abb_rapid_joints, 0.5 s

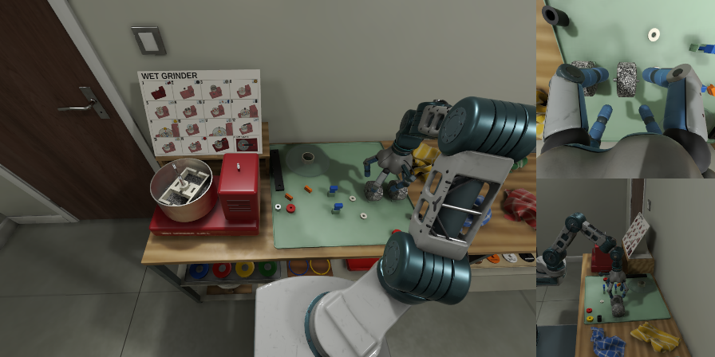R joints 57 -39 27 104 0 48 -66, 522 -258 112, 0 0 -100, 66 75 0, 80, tips 0 -50 157, 49 0 157, 0 49 157, -49 0 158. Torso joints 589. Base. Camera 15 163 774, 62 0 -79, -1 -100 0
MoveAbsJ [57.0,-39.2,27.3,104.4,-0.1,48.3,-66.4], vmax, fine, tool0;
g_MoveTo 80.0;
Set_thumb [0.0,-49.7,157.2];
Set_index [49.4,0.0,157.2];
Set_middle [0.0,49.3,157.1];
Set_ring [-49.4,0.0,157.6];
Set_torso [588.9];
Set_base [0.0,0.0,0.0];

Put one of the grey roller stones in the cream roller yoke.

MoveAbsJ [59.2,-42.3,31.0,103.9,0.0,45.1,-64.4], vmax, fine, tool0;
g_MoveTo 80.4;
Set_thumb [0.0,-49.4,157.2];
Set_index [49.2,0.0,157.1];
Set_middle [0.0,49.8,156.9];
Set_ring [-49.2,0.0,157.5];
